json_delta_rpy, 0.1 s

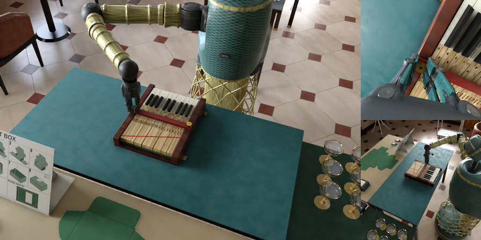R 583 -372 896, -1 0 -100, -8 100 0, 23. Base. Camera 1642 158 2050, -66 -18 -73, -28 96 2

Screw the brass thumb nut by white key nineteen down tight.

{"arm": {"rotation": {"roll": 0.0, "pitch": -0.1, "yaw": -11.5}, "grip": 0.13}}
